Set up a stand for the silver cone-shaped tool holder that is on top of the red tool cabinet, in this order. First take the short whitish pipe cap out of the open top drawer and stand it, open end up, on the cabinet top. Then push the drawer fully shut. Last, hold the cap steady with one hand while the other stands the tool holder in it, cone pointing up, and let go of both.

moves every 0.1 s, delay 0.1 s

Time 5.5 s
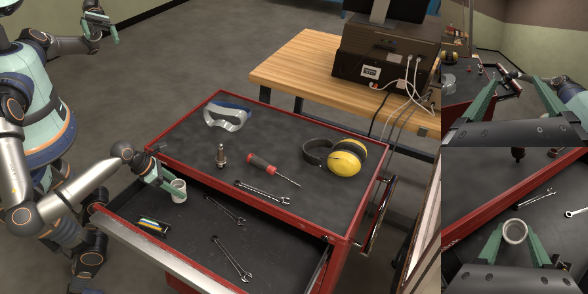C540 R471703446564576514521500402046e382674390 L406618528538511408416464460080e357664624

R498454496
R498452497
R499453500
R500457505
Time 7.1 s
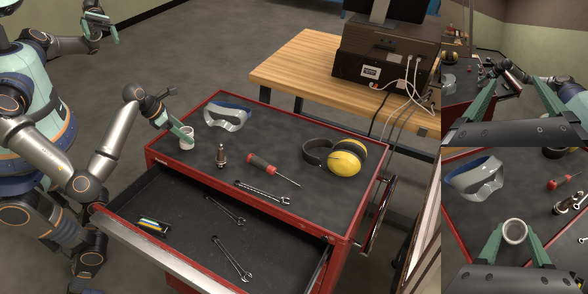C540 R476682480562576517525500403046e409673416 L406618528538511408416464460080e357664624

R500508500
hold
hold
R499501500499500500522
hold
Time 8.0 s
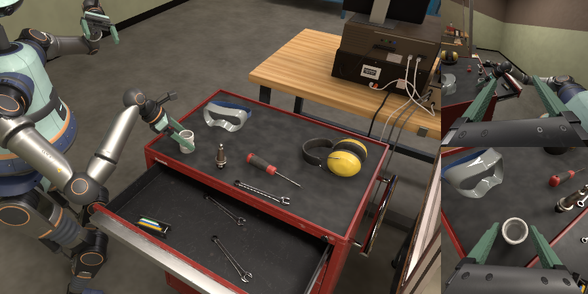C540 R476684480563576516525500403068e409674416 L406618528538511408416464460080e357664624

R499495500
R497487499
R494476498
R491465496e510481498
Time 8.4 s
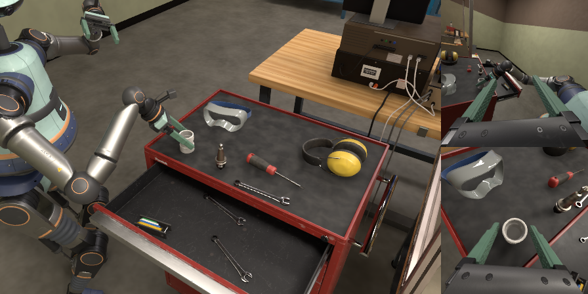C540 R475681479563576516525500403068e410672416 L406618528538511408416464460080e357664624

R491467488500499500494e505477487
R493479474
R497493461501498500488
R499504454
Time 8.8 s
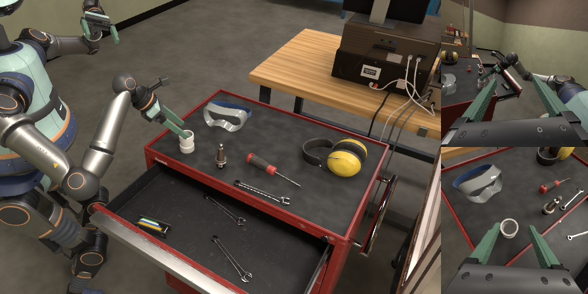C540 R471669472563576517527500404058e408665406 L406618528538511408416464460080e357664624

R501509449500498500492
R501510449500497500500
R501510449500497500493
R500511449500498500500
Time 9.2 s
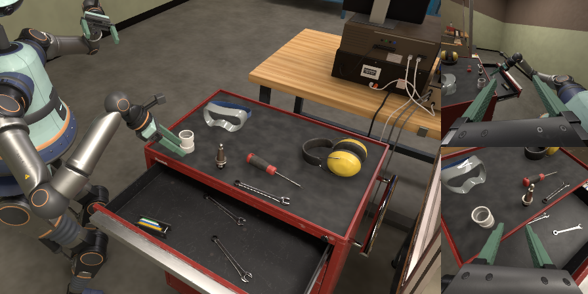C540 R471672452562576520530500405047e396663392 L406618528538511408416464460080e357664624

R500510453500498500492
R500508459500498500500
R500507463500498500493
R500507466500498500500e474434486
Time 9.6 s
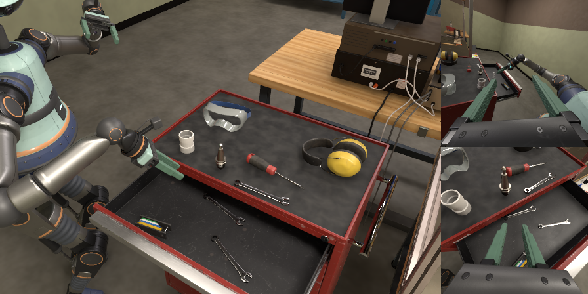C540 R471677430562575522533500406028e375646377 L406618528538511408416464460080e357664624

R501506468e479430494
R501505467500499500500e485452500
R500506462501498500493
R500508454501498499500
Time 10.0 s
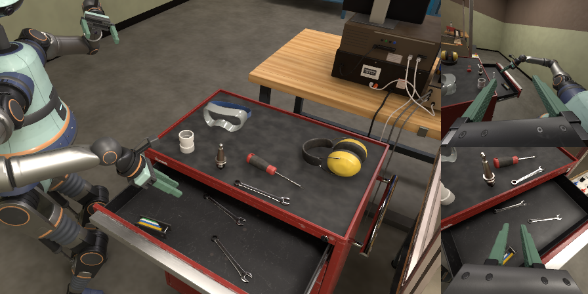C540 R472679416561575524536500407021e368624376 L406618528538511408416464460080e357664624

R501509451500498499492
R501510450500498500500
R500511450500497500497
R499511451500497500500
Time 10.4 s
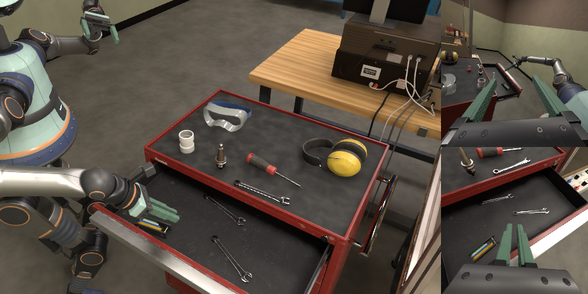C540 R472683394561575526538501408006e365624375 L406618528538511408416464460080e357664624

R496511452500497500495
R490513454
R484516456499499500500
R480519461
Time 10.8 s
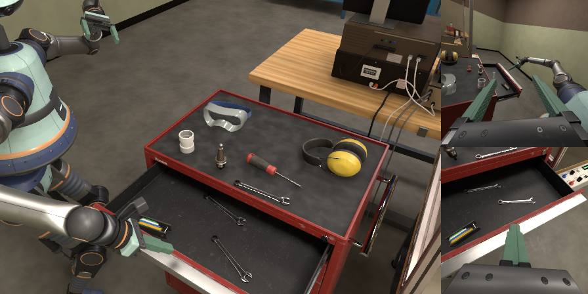C540 R469688373561574528541501409000e365628375 L406618528538511408416464460080e357664624

R484523474
R493528490
R500528501
R503522504
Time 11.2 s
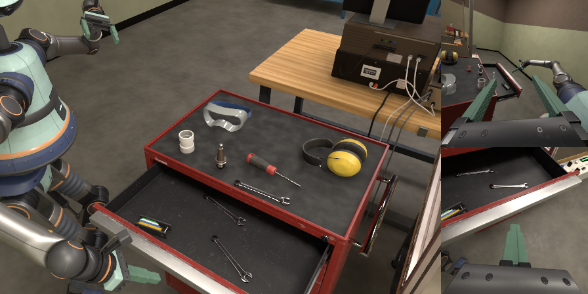C540 R464699364561574528542500409000e366631375 L406618528538511408416464460080e357664624

R502514503
hold
R500501501
hold
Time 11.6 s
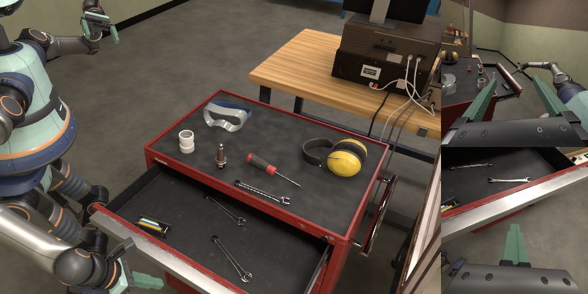C540 R464704365561574528542500409000e367633375 L406618528538511408416464460080e357664624

hold
R504500507
R509500514
R512500519
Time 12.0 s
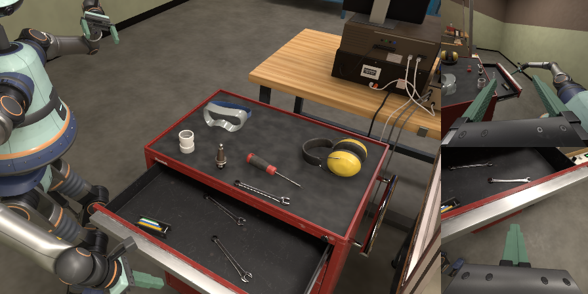C540 R465704366561575528541500409000e367633375 L406618528538511408416464460080e357664624

R514500520
R517500525
R523500535
R526500539
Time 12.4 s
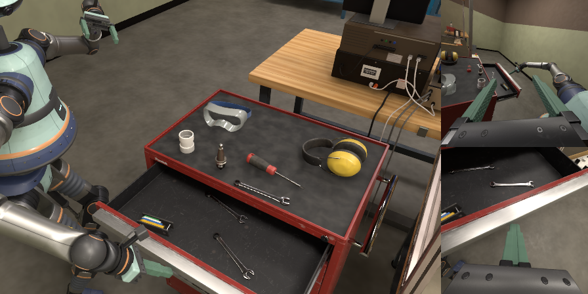C540 R471704376560575527541500409000e371636375 L406618528538511408416464460080e357664624

R527500540
R527500541
R526500540
R526500540
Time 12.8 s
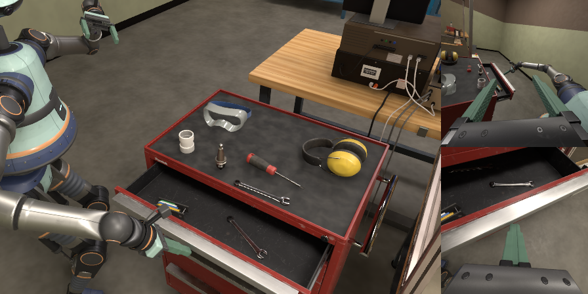C540 R482704392560575527541500409000e378645378 L406618528538511408416464460080e357664624

R526500541
R526500541
R525499539
R523499536
